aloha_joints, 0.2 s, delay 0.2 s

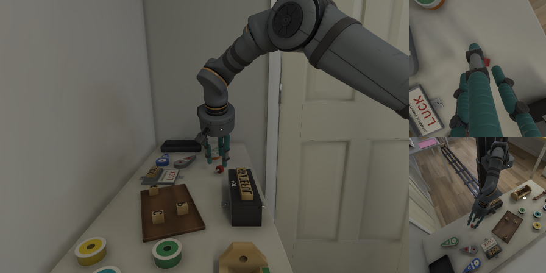R joints 3 34 45 74 -41 51 33, 602 -411 56, 8 -46 -89, -92 -38 11, 43. Torso joints 665. Base. Camera 459 311 320, 24 -94 -25, -97 -24 -4
[0.048, 0.590, 0.790, 1.287, -0.715, 0.885, 0.583, 0.34, 0.665, 0.000, 0.000, 0.000]

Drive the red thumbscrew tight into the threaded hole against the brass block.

[0.244, 0.445, 0.866, 1.050, -0.533, 1.175, 0.436, 0.34, 0.665, 0.000, 0.000, 0.000]
